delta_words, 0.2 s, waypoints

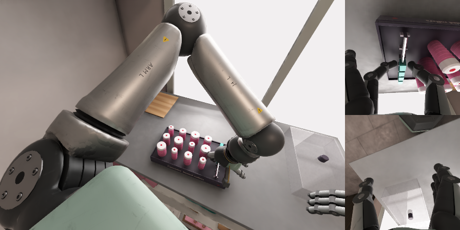R 450 440 58, 0 100 0, -76 0 65, 126, tips 0 -75 145, 23 74 147, 0 74 147, -23 74 147. L 192 526 272, 2 95 32, -93 -10 36, 21, tips 0 20 145, 23 -96 134, 0 -19 146, -23 -99 132. Base. Head 40 44. Camera 589, 0 69 72, 100 0 0

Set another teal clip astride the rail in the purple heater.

R right 0 tipaway 0 L up 8 open 1t500500500i500495495m500500500r500498498 B500500500 E497501
